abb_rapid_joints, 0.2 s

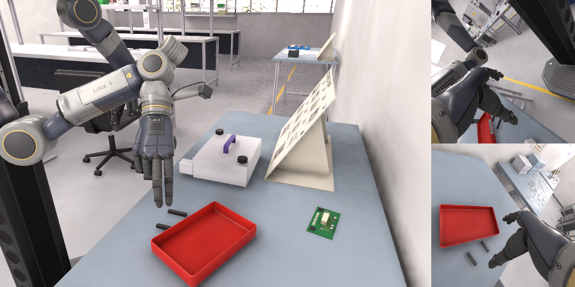R joints -22 39 -12 74 -32 -112 82, 528 -86 127, -1 0 -100, 45 -89 0, 96, tips 15 -12 123, 24 105 124, 6 106 125, -10 40 66, -21 39 60. L joints 64 39 -77 110 88 -100 -87, 324 109 157, 14 -24 -96, 59 80 -12, 96, tips 15 12 123, 24 -105 124, 6 -106 125, -10 -40 66, -21 -39 60. Torso joints 679. Base. Camera 804 -517 447, -33 85 -42, 93 37 1
T_ROB_R: MoveAbsJ [-22.2,38.9,-12.1,74.0,-31.8,-112.5,82.3], vmax, fine, tool0;
T_ROB_R: g_MoveTo 96.0;
T_ROB_R: Set_thumb [15.1,-12.3,123.0];
T_ROB_R: Set_index [23.9,105.4,124.4];
T_ROB_R: Set_middle [6.0,106.3,125.3];
T_ROB_R: Set_ring [-9.9,39.7,66.3];
T_ROB_R: Set_little [-21.4,38.6,59.8];
T_ROB_L: MoveAbsJ [63.6,39.0,-76.9,110.0,87.8,-99.8,-87.3], vmax, fine, tool0;
T_ROB_L: g_MoveTo 96.0;
T_ROB_L: Set_thumb [15.1,12.3,123.0];
T_ROB_L: Set_index [23.9,-105.4,124.3];
T_ROB_L: Set_middle [6.1,-106.2,125.3];
T_ROB_L: Set_ring [-9.8,-40.1,66.3];
T_ROB_L: Set_little [-21.3,-38.7,60.1];
Set_torso [679.4];
Set_base [0.0,0.0,0.0];

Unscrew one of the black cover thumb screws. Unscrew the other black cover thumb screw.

T_ROB_R: Set_thumb [14.9,-12.0,123.1];
T_ROB_R: Set_index [23.5,105.5,124.3];
T_ROB_R: Set_middle [6.1,106.3,125.3];
T_ROB_R: Set_ring [-9.9,39.7,66.7];
T_ROB_R: Set_little [-21.1,38.6,59.2];
T_ROB_L: MoveAbsJ [66.0,41.0,-80.9,109.6,88.1,-99.5,-88.9], vmax, fine, tool0;
T_ROB_L: Set_thumb [15.0,12.0,123.1];
T_ROB_L: Set_index [23.1,-105.7,124.2];
T_ROB_L: Set_ring [-9.6,-40.2,67.0];
T_ROB_L: Set_little [-20.7,-38.8,60.3];
